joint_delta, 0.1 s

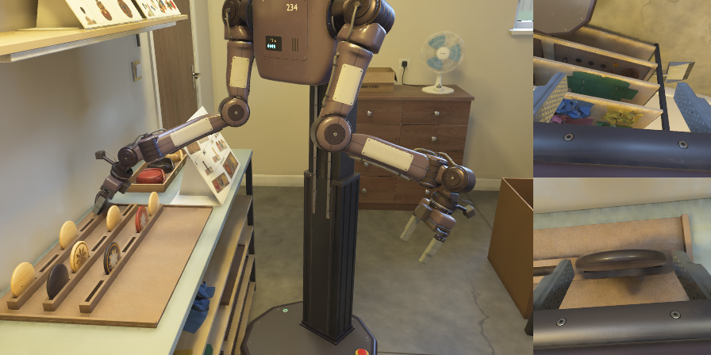R joints 9 -4 35 69 22 -37 -4, 476 -509 57, 35 -46 -82, -79 -61 0, 102. L joints 25 -7 137 94 -50 -103 -123, 87 411 70, 35 -29 -89, 64 77 0, 110. Torso joints 943. Base. Camera 1117 862 696, -67 -64 -37, -68 73 -2

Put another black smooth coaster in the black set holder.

R504504501490498503502460 B500500500
